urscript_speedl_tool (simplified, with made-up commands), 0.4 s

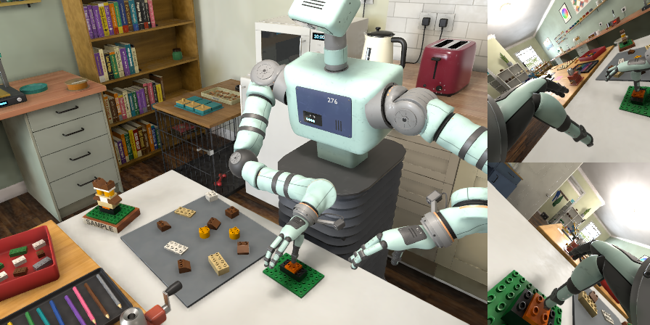R 65 663 708, -34 88 -34, -62 -48 -62, 81, tips 13 -12 103, 17 89 104, 4 89 105. L 232 538 568, -35 91 20, 92 30 26, 81, tips 13 10 103, 18 -89 104, 3 -90 105. Base. Camera 739, -2 48 88, 100 5 0

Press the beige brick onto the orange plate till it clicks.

right: speedl(in_tool([-0.035, 0.015, 0.007, 0.11, 0.06, 0.07]), a=5)
right: rq_move(38)
right: set_thumb([0.001, 0.025, 0.003])
right: set_index([0.000, -0.037, 0.003])
right: set_middle([0.000, -0.026, 0.000])
left: speedl(in_tool([0.000, 0.000, 0.000, 0.00, 0.00, 0.00]), a=5)
left: rq_move(0)
left: set_thumb([0.000, 0.000, 0.000])
left: set_index([0.000, 0.000, 0.000])
left: set_middle([0.000, 0.000, 0.000])
set_base([0.000, 0.000, 0.000])
